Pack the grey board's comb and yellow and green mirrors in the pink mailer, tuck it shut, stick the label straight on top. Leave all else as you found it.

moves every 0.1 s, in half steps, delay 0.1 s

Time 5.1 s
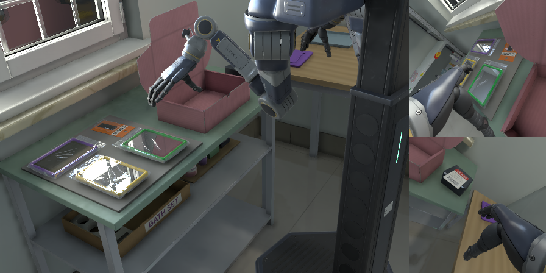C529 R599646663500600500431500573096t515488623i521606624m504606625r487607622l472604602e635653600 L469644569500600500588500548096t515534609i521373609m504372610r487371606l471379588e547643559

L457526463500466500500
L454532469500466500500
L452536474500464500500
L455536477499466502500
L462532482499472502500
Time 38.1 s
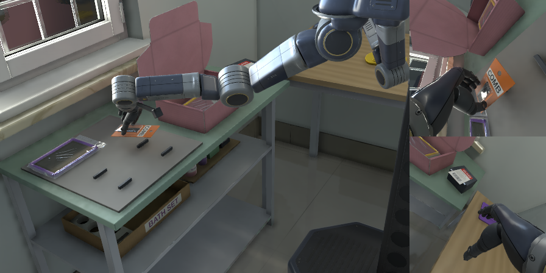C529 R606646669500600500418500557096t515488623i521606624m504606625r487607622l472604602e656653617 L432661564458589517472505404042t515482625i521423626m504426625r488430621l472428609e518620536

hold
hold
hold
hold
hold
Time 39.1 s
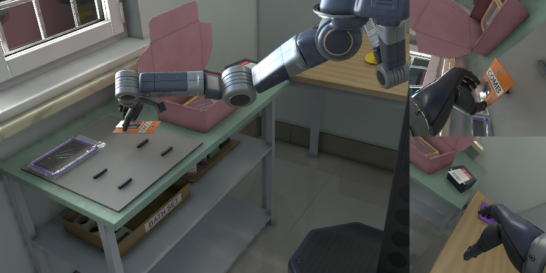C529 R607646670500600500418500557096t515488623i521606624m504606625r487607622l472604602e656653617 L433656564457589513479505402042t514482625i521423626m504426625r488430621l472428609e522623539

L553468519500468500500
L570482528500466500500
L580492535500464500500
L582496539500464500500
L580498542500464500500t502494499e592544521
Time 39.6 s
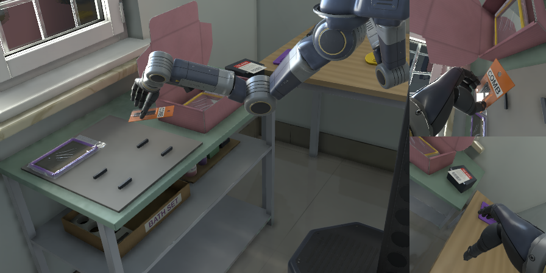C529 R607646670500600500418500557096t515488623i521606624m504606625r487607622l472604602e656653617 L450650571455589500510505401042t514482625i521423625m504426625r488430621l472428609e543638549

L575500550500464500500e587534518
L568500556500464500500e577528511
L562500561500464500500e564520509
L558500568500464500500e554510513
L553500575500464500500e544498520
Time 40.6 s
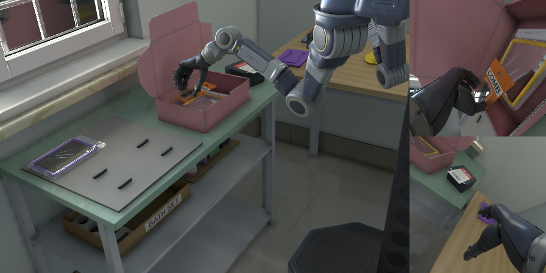C529 R607646670500600500418500557096t515488623i521606624m504606625r487607622l472604602e656653617 L483651607465589470571504429042t515482624i521423625m504426625r488430621l472428609e571640561

L528528555502474501500
L513550538500484500500
L502556518501492498500
L497552505
L494544498
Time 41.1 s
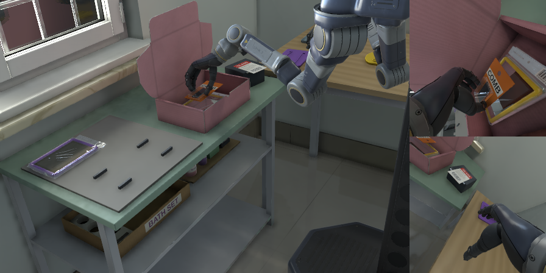C529 R607646670500600500418500557096t515488623i521606624m504606625r487607622l472604602e656653617 L488661619471589464582504443042t515482624i521423625m504426625r488430621l472428609e572638564

L497532498
L501524498
L502520497t501495499i500504500
L499510497t500498500i500501500
L499502497t500501500i500499500m500499500r500499500l500499500
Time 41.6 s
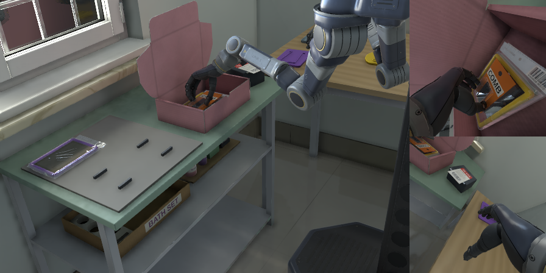C529 R607646670500600500418500557096t515488623i521606624m504606625r487607622l472604602e656653617 L487669619471589465582505443042t515482624i521423626m504426625r488430621l472428609e571640562

Lt500502500i500498500m500497500r500497500l500497500
Lt500503500i500497500m500496501r500496500l500496500
Lt500504500i500496500m500494501r500495500l500495500
Lt500506500i500494500m500492500r500489500l501491500
Li500494500r500490500
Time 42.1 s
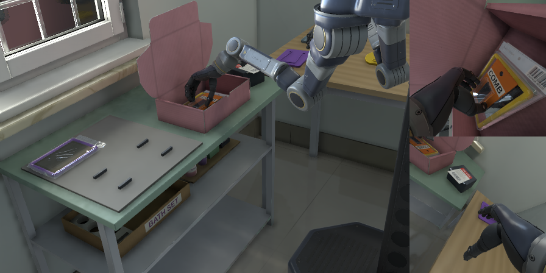C529 R607646670500600500418500557096t515488623i521606624m504606625r487607622l472604602e656653617 L487669619471589465582504443050t515486624i521420626m504421626r488425621l472423609e571640562

Li500495500
Li500499500m500499500l500496500
Li500501500
Li500502500
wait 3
R490496500498498503500t500504501i500496501m500496500r500496500l500497502 L503486495
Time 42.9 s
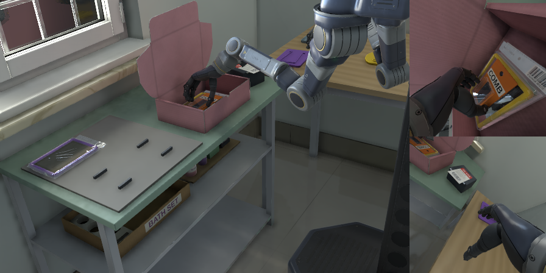C529 R607646670500600500418500557096t515488623i521606624m504606625r487607622l472604602e656653617 L487669619471589465582504443059t515490624i521416626m504416625r488416621l473414610e571640562

R474492506496496507500t500512501i500488501m500488500r500488500l500491505 L506470494e509496508
R453488516492494512500t500511501i500488501m500488500r500488500 L510448492e511492512
R431484523487492515500t500513500i500488500m500488500r500488500l501491504 L512428489502500501500t500496500i500503500m500504500r500504500l500503500e508488513
R415478529485492519500t500512500i500489500m500488500r500488500l501491503 L510420482506498502500i500504500l500504500
R407476531484490523500t500512500i500489500m500488500r500488500l501491502 L504422476513496502500t500499500i500500499m501500500r500503500
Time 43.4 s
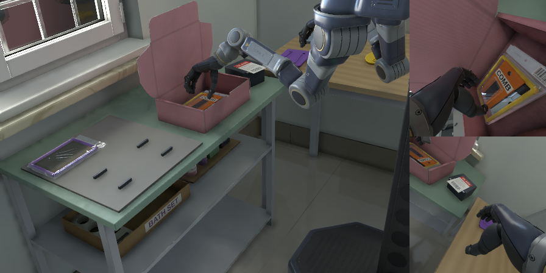C529 R595643674491599491415497553074t515502624i521591626m504592625r488592622l472594607e658648631 L490657618470589466582506443056t515489624i521418626m504418625r488418621l473415610e574638564

R404476532483490525500t500506500i500491500m500489500r500490500l500492501 L495444468522494503500t500492500i500504500m500502500
R404476532483492525500t500505500i500496500m500495500r500495500l500494500 L487470462529492503500t500499500i500501500
R404478532482494527500t500504500i500497500m500497500r500497500l500496500 L482484462534490504500t500493499i500505500m500503500
R407478531481498528500t500507500i500497500e466478543 L480488462535490505500t500502500i499500500m500501500
R413480528478504529500t500502500i500499500 L481490463535490505500i500499500
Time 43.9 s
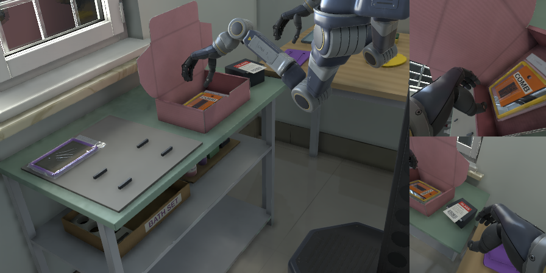C529 R567637683471592473413486547052t515513624i521580626m504580625r488580622l473583609e650641646 L487646610469594487585521453046t515483624i521422625m504421625r488420621l473418610e575643558

R422482527478508529500t500506499i500496499m500497499 L481490463534490504500i500499500
R432484522479512527500t500498500i500501500m500499500 L481490463534490504500
R442486518480516525500t500498500i500501500 L480492462535488505500
R451490515480520525500m500501500 L481492460535488505500
R456492511480522523500m500501500 L482492462534490504500
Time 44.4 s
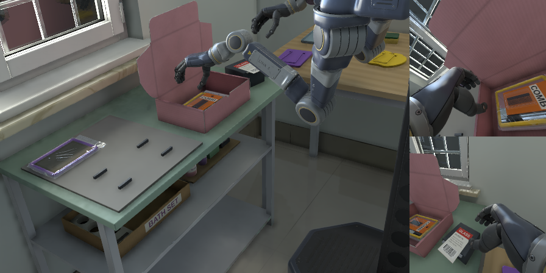C529 R547632689446575460423476559049t515515624i521579625m504579625r488580622l473582609e641641647 L481643602465592515588538471049t515485624i521421625m504421625r488420621l473418610e577649549

R459492511480522523500 L481492463533490505500
R459490511480522523500 L481492463534490506500
R460490509479520520500 L481494463535490505500
R460492509479520520500 L481494463535490505500
R458492508480522523500 L481494463535490505500
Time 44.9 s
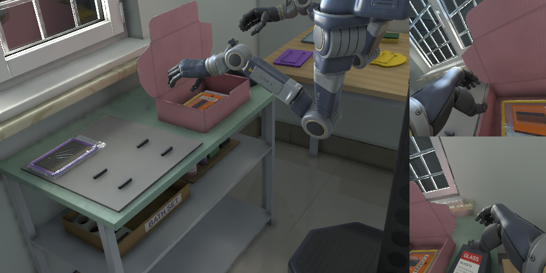C529 R535629693425553460441477578050t515514624i521579625m504579625r488580622l473582609e636644643 L476641593459582540588548494049t515485624i521421625m504421625r488420621l473418610e579653538

R458490508480522523500e485508487 L483492464535490505500
R458490508481520521500 L482492466534492504500
R457492510481520521500 L479494467534492504500
R457492510480522523500 L474494468535492502500
R458490508478522521500 L471492471536494500500
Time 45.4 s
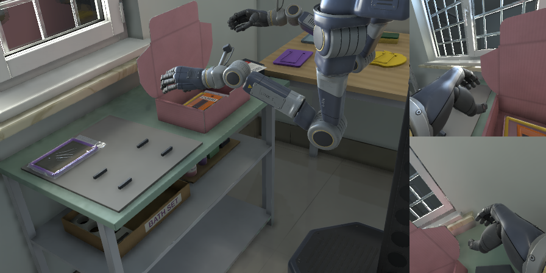C529 R522626697410529468462483591050t515514624i521579625m504579625r488580622l473582609e631646639 L470639585452563561586549517049t515485624i521421625m504421625r488420621l473418610e581656529

R458492508478520521500 L465488474537496499500
R458492508481520521500 L459486479536498497500
R459492506482520519500 L452484485535502495500
R465492505483518518500 L446482487534504492500
R476494503487512513500 L442480490534506489500
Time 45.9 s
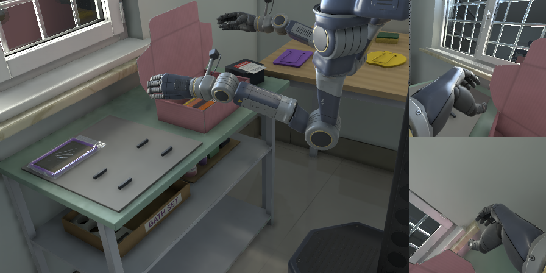C529 R510623700402506483482496598050t515514624i521579625m504579625r488580622l473582609e622646635 L458634580453541578587537533049t515485624i521421625m504421625r488420621l473418610e574654534

R486496500493508507500 L438478495534510489500
R496496499497504505500 L435476500534512489500e430472540
L433476503532514488500
L432476505531514487500
R501498498 L433476503528514487500
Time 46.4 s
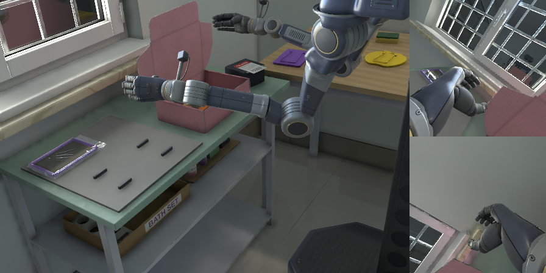C529 R507622700401499487487500599050t515514624i521579625m504579625r488580622l473582609e619646634 L440628580466519592593516532049t515485624i521421625m504421625r488420621l473418610e554647543

L437478503528512487500
L445480504524510490500
L460486502517508492500
R503498499 L477490502511506495500
L491494499
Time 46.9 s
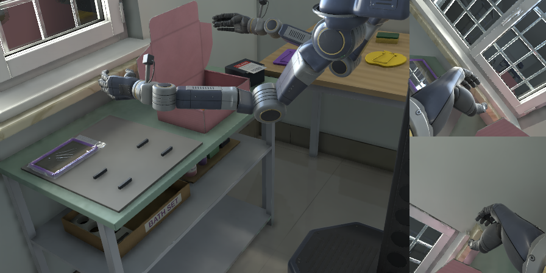C529 R507622700401500487487500599050t515514624i521579625m504579625r488580622l473582609e619646634 L426623582477501597597501523049t515485624i521421625m504421625r488420621l473418610e539637545

hold
L503500499
hold
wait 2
L503498499
R504496498 L504498501
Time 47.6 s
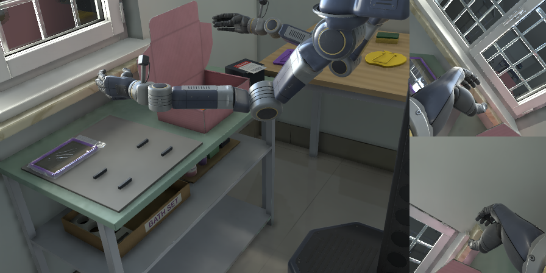C529 R507622700401500487487500599050t515514624i521579625m504579625r488580622l473582609e619646634 L425622582477501597597500523049t515485624i521421625m504421625r488420621l473418610e539637545

hold
hold
hold
R486498493 L500498517
R470498487 L503498536
R465498484 L505498542
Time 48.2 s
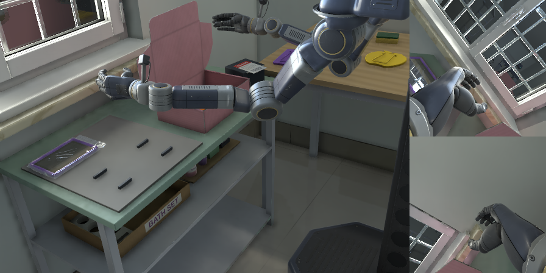C529 R505622699401500487487500599050t515514624i521579625m504579625r488580622l473582609e617646633 L425622585477501597597500523049t515485624i521421625m504421625r488420621l473418610e539637546

R470498480 L507498536
R481498475 L515498527
R492498473 L523496516502500501500
R502498475 L527498506
R508496477 L526498501
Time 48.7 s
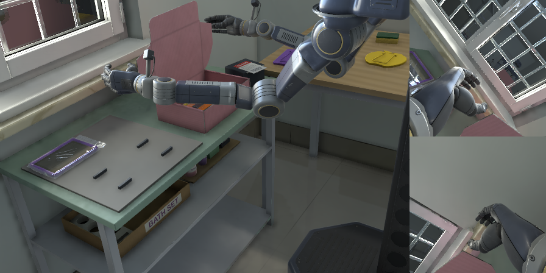C529 R499622694401500487487500599050t515514624i521579625m504579625r488580622l473582609e613646628 L429622592477500597597501523049t515485624i521421625m504421625r488420621l473418610e543638548

R515498478500502500500 L525498495500498500500
R519500479500506500500 L524500490501494498500
R522500479500508500500 L528500487500494500500
R523500477500508500500 L529498486500494500500t500504500
R520500475500508500500t500496500 L531500490500490500500
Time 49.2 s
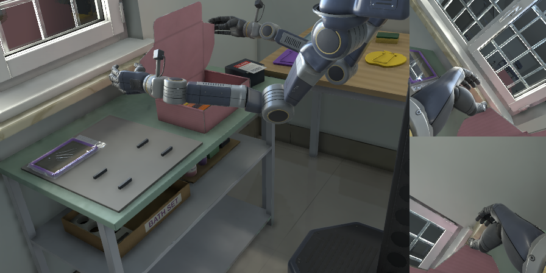C529 R504622689400500492492500600047t515517624i521579625m504579625r488580622l473582609e614650619 L435622590473500596596500527046t515482624i521421625m504421625r488420621l473418610e551643547

R519500472500512500500t500495500 L533500494500488500500t500506500
R517500468500514500500t500493501 L536500497500488500500
R514500466500512500500t500491501 L536498500500488500500t500509500
R507500464500508500500t500488501 L534498506500492500500t501512501
R502498465t500484501 L535498512t501515501
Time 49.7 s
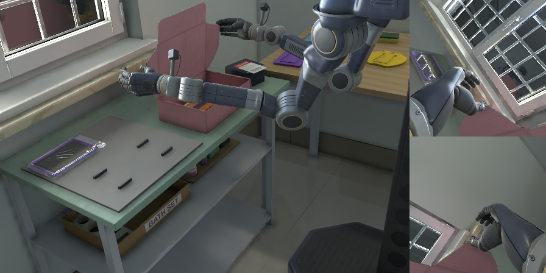C529 R510623684400500503503500600041t515523624i521579625m504579625r488580622l473582609e614652605 L442623586462500592592500538042t514478623i521421625m504421625r488420621l473418610e561648546

R499498466500502500500t499483501 L533498515500498500500t501516501
R497500469t499486500 L529498515t500512500
R494500469500496500500t498491499 L527498518500506500500
R491498470502490501500 L524500521500512500500t500505500
R489496471502486501500t499497499 L523498523499514502500t499503500
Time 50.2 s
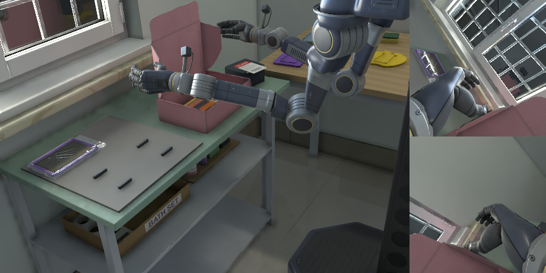C529 R509622675400500502502500600056t515508624i521579625m504579625r488580622l473582609e615653602 L449622589464500593593500536055t516491624i521421625m504421625r488420621l473418610e566650544

R487496472500484500500t499499500 L521498522500514500500t499501500
R486496478500478500500t500500501 L517498521500522500500t499500500
R487498484500470500500t500501500 L509498518500530500500t500499500
R489500488500464500500t501501500 L508498517500536500500
R486500488500462500500t501500500 L508498517500536500500t500501500
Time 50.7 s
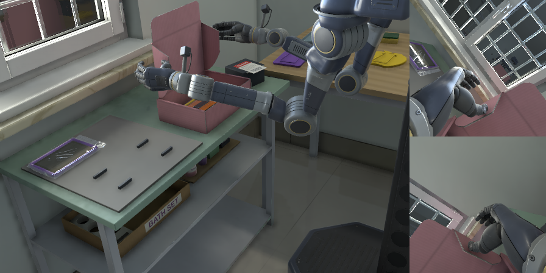C529 R505622669402500481481500598052t514512624i521579625m504579625r488580622l473582609e620653613 L454622595484500599599500516052t515488624i521421625m504421625r488420621l473418610e560649543

R483498486500462500500t501499500 L505498521502536501500
R480498487500462500500e495482562 L503498521502536501500t500502500
R477498487500462500500t501499500 L502498523500536500500
R477498492502464501500t501498501 L499498526498536499500
R475496490502464501500 L499500526500536500500
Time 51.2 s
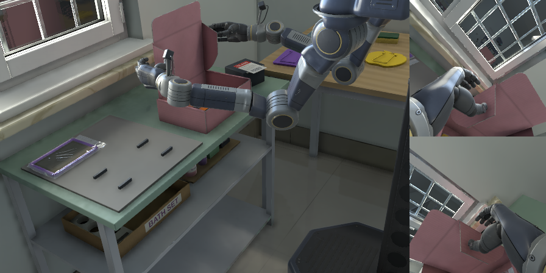C529 R500623666415500448448500585050t515514624i521579625m504579625r488580622l473582609e618648629 L456622601519500598598500481050t514486624i521421625m504421625r488420621l473418610e546642545

R476496489500464500500t500499501 L500500524499536502500t501502500
R481498489500464500500t500499500 L502500523499536502500
R484498492500466500500 L502498518500534500500t500501500
R490496493500478500500 L503498509500522500500
Lt500500501
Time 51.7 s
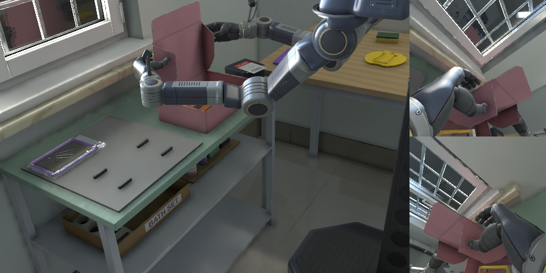C529 R495622663436500423423500564051t515513625i521579625m504579625r488580622l473582609e609639639 L456622607550500587587500450051t515487624i521421625m504421625r488420621l473418610e530630544

L504498501
Lt500499500
Rt501500500 Lt500499500
R504500498501500503500 L504500501500500500500
R523502484506492509500t500501500 L528502490504508508500
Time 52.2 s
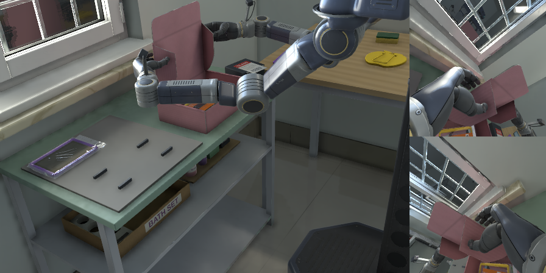C529 R495622663437500422422500563051t515513625i521579625m504579625r488580622l473582609e609639639 L456622607551500586586501449050t515486625i521421625m504421625r488420621l473418610e530630544

R545504470513484516500 L553504478511516519500
R550508466520486521500 L556508475514514526500
R542514470524494521500 L547514476511506529500
R534522475526498522500 L538522480510500531500
R529528479524500521500 L531528482510500531500
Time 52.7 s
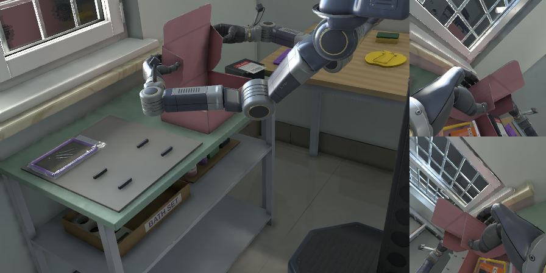C529 R506625656444504417419477553051t515514625i521579625m504580625r488580622l473582609e613644633 L468625601558504581579523443050t515486625i521421625m504420625r488420621l473418610e536637542

R525530478522500515500t500501499 L528530483506500526500
R523528480520502506500m500499500 L527530485501498520500t499500499
R522526481517502504500 L526526486498498518500t499499499
R520524482515502503500t499502500 L525526488497498515500
R515522486513504499500 L520524492495498511500t499498500r500502500
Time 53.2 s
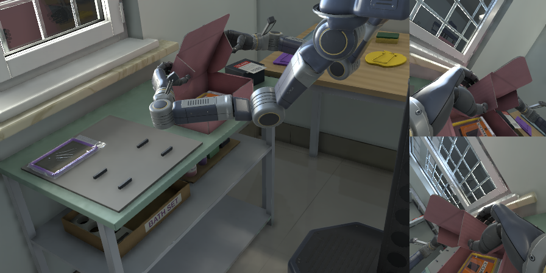C529 R512633651443514419422459548052t516513624i521580625m504580625r488581622l473582609e618649628 L475633597555514582572541444052t515487624i521421625m504420625r488418622l473418610e541641540

R511520488509502497500t499502500i500501500m500499500r500499500l500501500 L513520495493496507500t499502500i500496500m500498500r500498500l500496500
R509516494509490494500t500502500 L508514491486492507500t500512500i500487500m501488500r499490500l500489498
R507510500511476491500t500501500i500502500m500501500r499500500l500502500e485478543 L504504483482490509500t500521499i500483500m501480500r499483500l500484495
R508508503514470490500e479468556 L503498478479488513500t501522499i500486500m500482500r500483499
R512510501514472490500t501498501i500503500m499503500r499500499l500503500 L503494473478488514500t501517498i500491500m500491500r500490500
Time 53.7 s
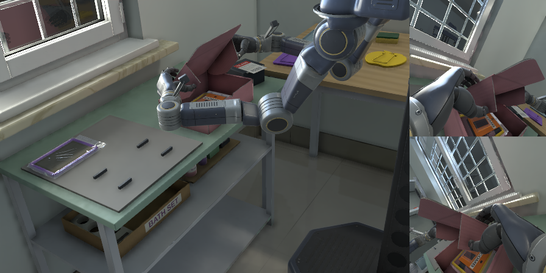C529 R515638649452526416416458535053t514512624i521581625m504582625r488584622l473584609e617646634 L477637594548529583571542444081t514502624i521407626m505405626r487405622l473405607e546645538

R514508497514478490500i500503500 L504478469479488513500t502510498r500498500
R513510492514484490500t502497501i500503500m499503500r499499500l500502500 L502460465479488513500t502503499m500501500e500500500
R512512489516490491500t502495500i500504500m500504500r499500500l500502500 L501436462478488514500t502499501r500501500
R512512486516496491500t502495500m500504500r499501500l500503500 L500418461478490514500t500493502
R510512485517500492500t500495500i500505500m500505500r499503500 L501416467479490513500t500492502
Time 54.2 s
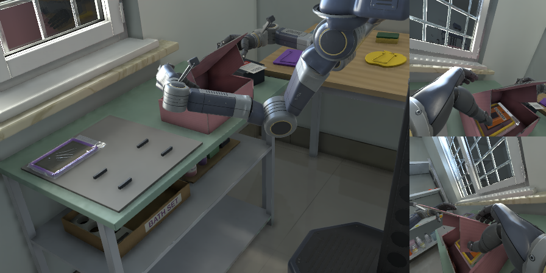C529 R518641648467541415409461516063t515508625i521585625m504587625r487588621l472588609e616643639 L477628585533551579573540444096t515514622i521400626m504400626r487400622l472401605e545645537

R508512484517502492500t499496500i500504500r499503501l500504499 L505422479479488513500t500492502
R508512484516502491500t499496500i500505500m500503500r499503501l500504499 L513436499478488514500
R508510484516504491500t500496500i500505500m500504500r500504501l500505498 L525448520478490514500
R507508486516506491500t500496500i500504500m500504500l500504498 L539456543481490514500
R509506487514508490500t500495500i500504500m501505500r500503500l500504498 L547462559481490514500
